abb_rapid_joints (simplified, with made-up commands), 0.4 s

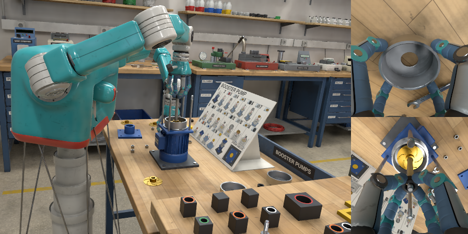R joints 121 24 -84 85 119 -84 -31, 392 48 262, 0 0 -100, -40 92 0, 15, tips 0 -13 123, 14 0 123, 0 15 123, -14 0 123. L joints 90 79 -109 128 -98 58 91, 352 317 31, 0 -1 -100, 91 41 -1, 80, tips 0 46 123, 46 0 123, 0 -48 123, -48 0 123. Torso joints 350. Base. Camera 442 -1094 498, -4 96 -27, 100 7 7
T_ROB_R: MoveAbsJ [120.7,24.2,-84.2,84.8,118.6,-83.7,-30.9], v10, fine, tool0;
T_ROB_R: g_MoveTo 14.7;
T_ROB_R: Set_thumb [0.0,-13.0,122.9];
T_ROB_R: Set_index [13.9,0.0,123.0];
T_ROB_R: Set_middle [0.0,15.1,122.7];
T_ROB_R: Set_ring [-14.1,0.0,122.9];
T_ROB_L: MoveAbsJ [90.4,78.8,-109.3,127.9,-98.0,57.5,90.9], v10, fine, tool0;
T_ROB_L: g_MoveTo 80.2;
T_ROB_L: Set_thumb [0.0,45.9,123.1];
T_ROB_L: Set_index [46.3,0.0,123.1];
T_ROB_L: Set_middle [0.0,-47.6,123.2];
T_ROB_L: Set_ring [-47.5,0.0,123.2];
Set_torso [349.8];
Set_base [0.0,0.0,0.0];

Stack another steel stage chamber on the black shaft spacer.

T_ROB_R: MoveAbsJ [117.3,22.8,-88.1,88.2,115.1,-77.7,-28.9], v150, fine, tool0;
T_ROB_R: g_MoveTo 0.3;
T_ROB_R: Set_thumb [0.0,1.4,114.8];
T_ROB_R: Set_index [-9.0,0.0,109.1];
T_ROB_R: Set_middle [0.0,-6.7,109.8];
T_ROB_R: Set_ring [7.3,0.0,109.9];
T_ROB_L: MoveAbsJ [90.3,78.7,-109.3,128.0,-98.1,57.6,91.1], v10, fine, tool0;
T_ROB_L: g_MoveTo 62.7;
T_ROB_L: Set_thumb [0.0,35.4,122.4];
T_ROB_L: Set_index [22.7,0.0,119.1];
T_ROB_L: Set_middle [0.0,-23.3,119.3];
T_ROB_L: Set_ring [-23.5,0.0,119.3];
Set_base [-0.2,0.0,0.0];
